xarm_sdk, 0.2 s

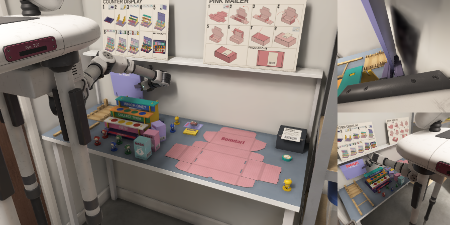R 907 155 177, 16 93 -34, 99 -15 6, 6. Base. Camera -439 -775 737, 80 43 -41, 46 -89 -4
arm.set_servo_cartesian([907.4, 155.5, 176.8, 170.1, -70.0, 90.5])
arm.set_gripper_position(46)
base.move(0.0, 0.0, 0.0)

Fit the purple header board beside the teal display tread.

arm.set_servo_cartesian([900.2, 139.8, 182.6, 162.8, -70.2, 98.9])
arm.set_gripper_position(0)
